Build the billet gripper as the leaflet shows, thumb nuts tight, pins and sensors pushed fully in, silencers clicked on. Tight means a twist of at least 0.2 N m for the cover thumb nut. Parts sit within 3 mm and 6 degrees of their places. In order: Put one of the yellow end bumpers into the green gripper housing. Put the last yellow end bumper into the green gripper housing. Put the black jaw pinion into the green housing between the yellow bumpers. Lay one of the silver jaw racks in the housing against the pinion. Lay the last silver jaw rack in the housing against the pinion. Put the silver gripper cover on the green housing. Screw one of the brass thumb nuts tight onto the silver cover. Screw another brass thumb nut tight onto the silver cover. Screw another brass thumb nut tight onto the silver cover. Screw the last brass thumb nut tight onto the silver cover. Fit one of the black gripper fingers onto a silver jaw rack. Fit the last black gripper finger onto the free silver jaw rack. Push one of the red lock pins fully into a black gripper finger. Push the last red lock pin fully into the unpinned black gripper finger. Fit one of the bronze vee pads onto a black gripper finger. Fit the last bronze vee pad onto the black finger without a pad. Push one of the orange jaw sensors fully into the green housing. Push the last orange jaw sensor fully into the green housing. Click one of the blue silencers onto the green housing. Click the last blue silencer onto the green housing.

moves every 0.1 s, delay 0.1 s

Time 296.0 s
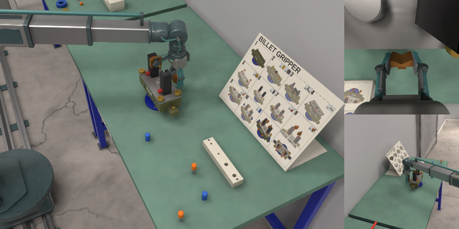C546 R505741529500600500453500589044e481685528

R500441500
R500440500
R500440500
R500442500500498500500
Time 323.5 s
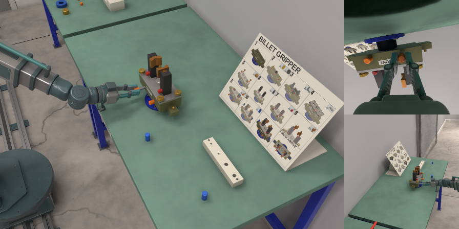C546 R463743514586526545457487589016e393718495

R506500503
R506500503
R506500503
R506500503
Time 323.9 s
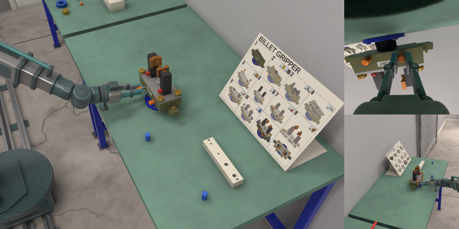C546 R466743515586525545457487589016e395718496

R506500503
R506500503
R506500503
R506500503
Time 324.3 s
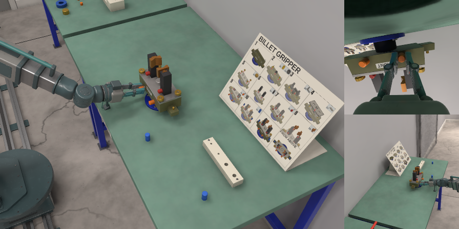C546 R468743517586525545457487589016e397718497

R504500502
hold
R502500501500500500500
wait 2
R501500500500500500510
R500500500500500500508
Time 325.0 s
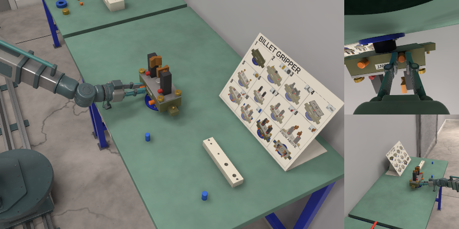C546 R469743517586526545457487590016e398718497

hold
hold
hold
hold
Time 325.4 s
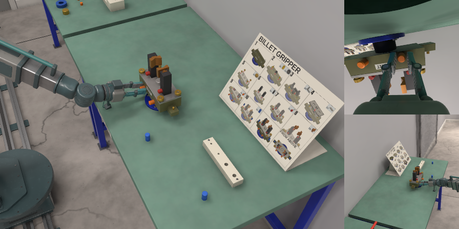C546 R469743517586526545457487590024e398718497

hold
R497500498
R494500497
R489499494
R486498492498500500500
R487496487492498500500
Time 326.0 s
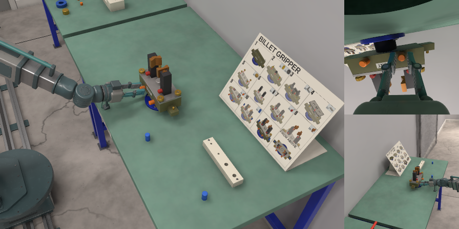C546 R468743516586526545457487590024e396718496

R491495483485495500500
R498495476473491499500
R505496470462486499503
R510498465453480501500
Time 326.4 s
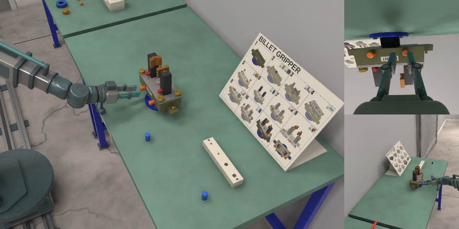C546 R463741510583533544453503588024e394713492

R513499462450476504500
R514500461451473508500
R513501460455472513500
R512501459460473517500
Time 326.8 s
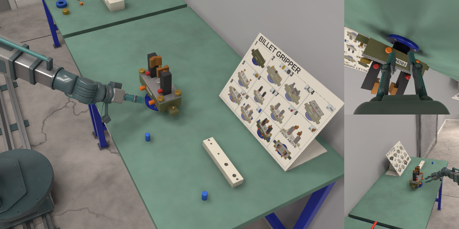C546 R467741497569561538430545556027e405700484

R512501459465474521500
R512500459471477523500
R512500460475480525503
R512500461480483525500
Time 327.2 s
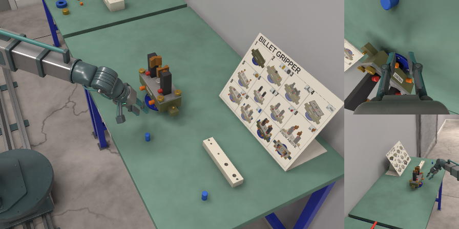C546 R471741482541589522409540508027e425688478

R512500462483486524504
R511502467487489520500
R509505473490492516500
R506506482494495511500
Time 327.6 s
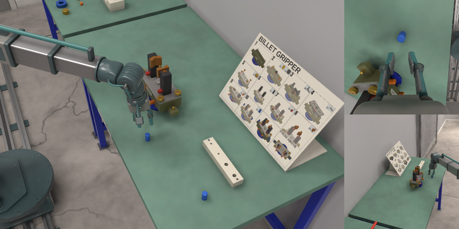C546 R476741468511599506402511484031e446683473

R503506489496498507500
R501505495
hold
hold
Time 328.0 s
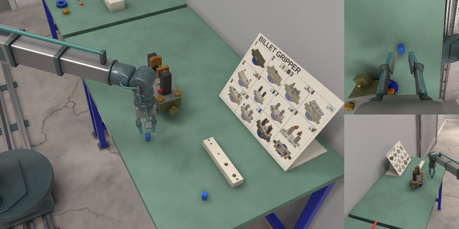C546 R477742463500600500402500480031e453684471

hold
R500504501
R500509501
R500516501
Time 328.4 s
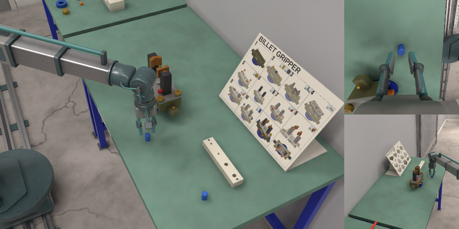C546 R477744463500600500402500480031e454685471

R500520500
R500519500
R501514500
R500508500
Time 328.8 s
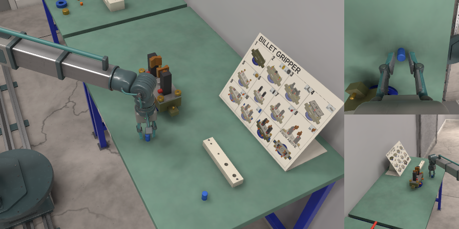C546 R477750463500600500402500480031e454690471

R500504500
hold
R500500500500500500469
hold
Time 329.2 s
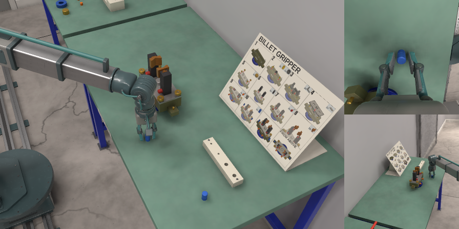C546 R477752463500600500402500480031e454692471

hold
hold
hold
hold
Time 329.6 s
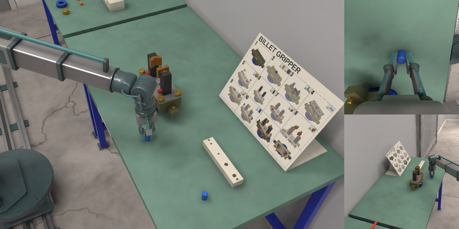C546 R477752463500600500402500480017e454692471

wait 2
R500494500
R500486500
R500473500
R500462500
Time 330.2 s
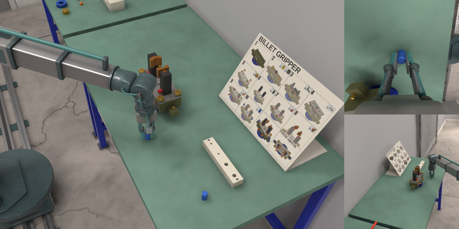C546 R477749463500600500402500480017e454690471

R500451500
R500445500
R500441500
R500441501
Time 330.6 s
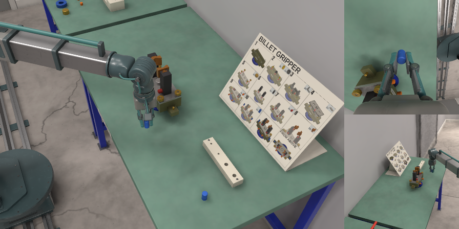C546 R477731463500600500402500480017e453676471

R500444506500499500500
R499449514
R499459529500497500500
R498469544500496500500
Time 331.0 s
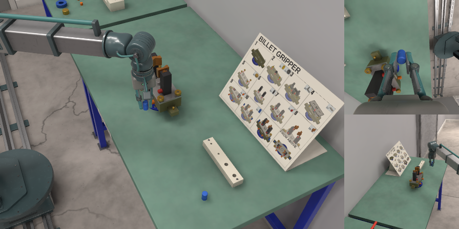C546 R477711466500600500402500479017e453658473

R497479560500495500500
R496485569500495500500
R496487574501494500500
R496489575501494501500
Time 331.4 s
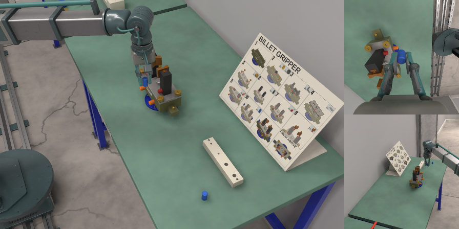C546 R476703485500600499403500474017e452650490

R496489575501493500500
R496489576500493500500
R496488576500493500500
R496490574500493500500
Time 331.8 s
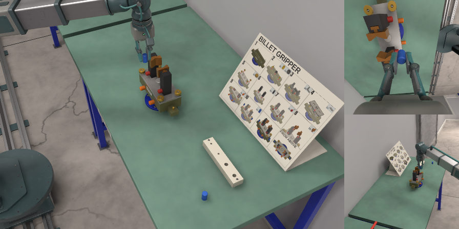C546 R475698515500600499406500465017e451647514

R496496566501494500500
R497504556501495500500
R498517539501496500500
R499530524
